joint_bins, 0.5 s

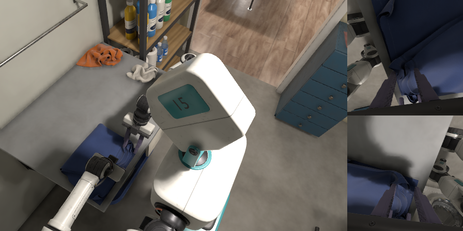R joints 83 45 -88 130 -98 69 -8, 347 -52 207, 6 38 -92, -100 -4 -8, 46. L joints 85 46 -90 130 -97 67 -8, 346 57 208, 7 -37 -93, 100 -2 8, 45. Torso joints 336. Base. Camera 60 325 1201, 17 -53 -83, -88 -46 12

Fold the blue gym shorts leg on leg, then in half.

126 125 129 130 138 130 133 97 128 126 127 131 138 128 133 96 129 128 128 128
